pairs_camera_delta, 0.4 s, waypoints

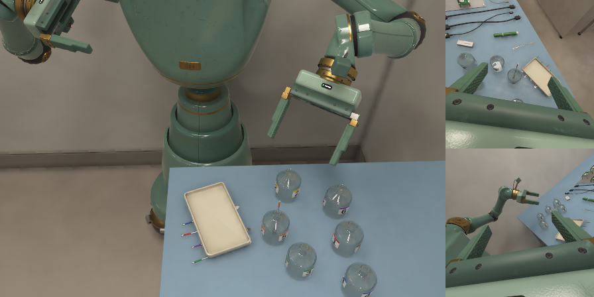R -231 -236 750, 94 28 -17, -32 89 -33, 110. L 142 -7 717, -41 91 6, -84 -40 36, 110. Camera 1594, -1 -68 -73

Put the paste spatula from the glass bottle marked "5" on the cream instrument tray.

R: position x=+0 y=+0 z=+0 rotation rx=+0.0 ry=+0.0 rz=-0.1 | L: position x=-19 y=+49 z=+18 rotation rx=+6.0 ry=+5.7 rz=-0.9
